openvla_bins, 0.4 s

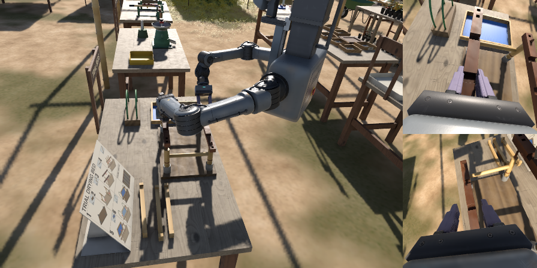R 19 -151 1599, 7 98 -17, -99 5 -12, 52. L -201 -91 1566, -15 17 97, 99 -4 16, 30. Base. Camera 1079, 6 -81 -58

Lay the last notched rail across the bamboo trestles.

128 128 128 128 128 128 141 127 139 135 128 128 128 0 128 128 128
